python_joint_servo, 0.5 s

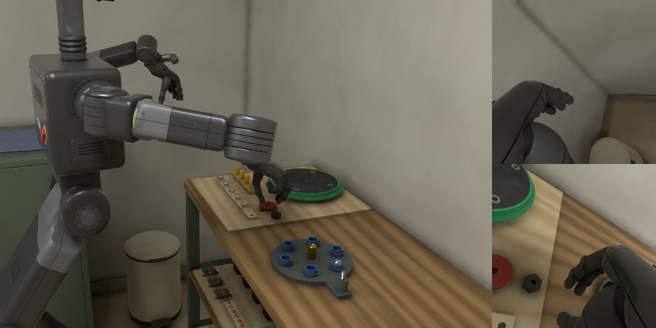R joints 87 52 -105 124 -141 84 -76, 438 -221 91, 3 -1 -100, 92 -40 3, 28, tips 15 25 124, 24 68 125, 6 68 125, -10 40 66, -21 39 60. L joints 32 80 -18 123 56 -92 64, 400 428 224, 0 0 -100, -85 -53 0, 96, tips 15 12 123, 21 -106 124, 4 -106 125, -13 -107 122, -28 -104 102. Torso joints 356. Base. Camera -253 -1316 668, 46 82 -35, 88 -48 3
right.servo_j([1.519, 0.900, -1.840, 2.160, -2.456, 1.464, -1.319])
right.gripper.move(0.028)
right.move_thumb(0.015, 0.025, 0.124)
right.move_index(0.024, 0.068, 0.125)
right.move_middle(0.006, 0.068, 0.125)
right.move_ring(-0.010, 0.040, 0.066)
right.move_little(-0.021, 0.039, 0.060)
left.servo_j([0.558, 1.398, -0.309, 2.150, 0.981, -1.598, 1.114])
left.gripper.move(0.096)
left.move_thumb(0.015, 0.012, 0.123)
left.move_index(0.021, -0.106, 0.124)
left.move_middle(0.004, -0.106, 0.125)
left.move_ring(-0.013, -0.107, 0.122)
left.move_little(-0.028, -0.104, 0.102)
torso.move(0.356)
base.move(0.000, 0.000, 0.000)

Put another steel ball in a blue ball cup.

right.servo_j([1.464, 0.634, -1.835, 2.130, -2.515, 1.504, -1.284])
right.move_little(-0.022, 0.039, 0.059)
